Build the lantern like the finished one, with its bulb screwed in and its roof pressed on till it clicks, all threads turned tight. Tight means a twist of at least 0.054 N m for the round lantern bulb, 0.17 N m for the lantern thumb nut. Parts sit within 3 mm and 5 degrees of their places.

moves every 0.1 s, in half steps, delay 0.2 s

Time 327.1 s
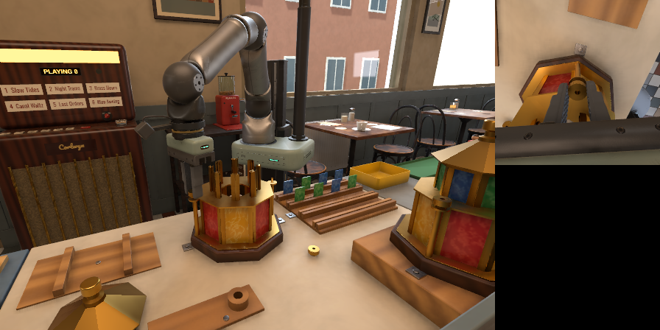C518 R467555381500600500431500572022e500462458

R500500500500510500500
R500500500500534500500
R500500500500560500500
R500500500500586500500e527510491
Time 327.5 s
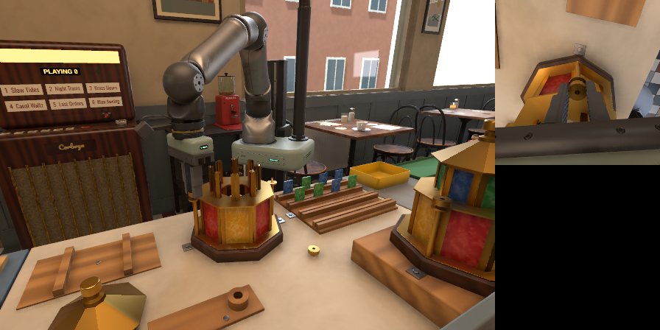C518 R467555381500600500436500577021e500462458

R500500500500604500500
R500500500502610501500
R500500500500612500500
R500500500500612500500e531514490
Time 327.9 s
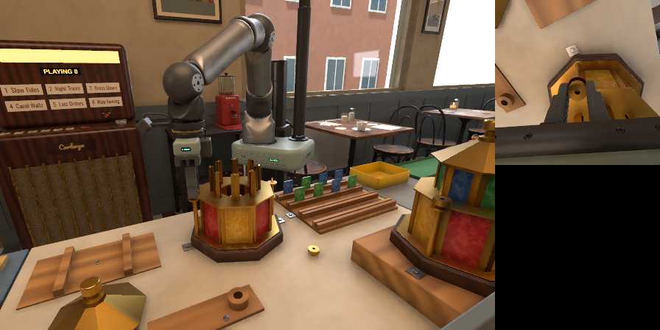C518 R467555381500600500499500600021e505464457

R500500500502612501500
R500500500502612501500
R500500500500610500500
R500500500500610500500e527518489
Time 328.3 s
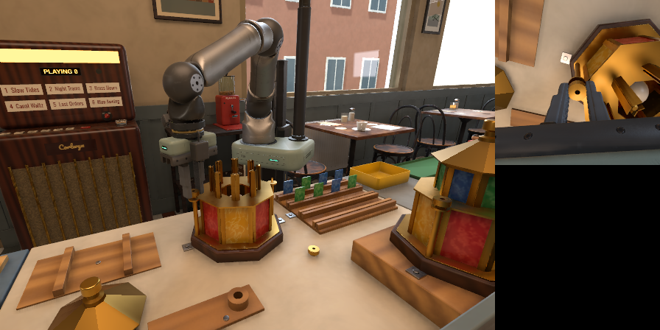C518 R467555381500600500575500566021e511467454

R500500500500612500500
R500500500500612500500
R500500500500610500500e523522489
R500500500500610500500
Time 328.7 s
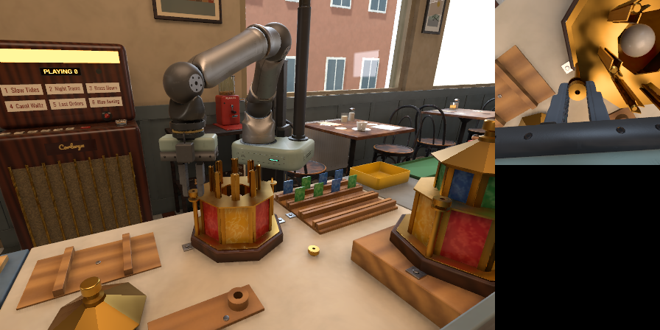C518 R467555381500600500599500487021e516470452

R500500500500612500500
R500500500500612500500e520524490
R500500500500612500500
R500500500500610500500
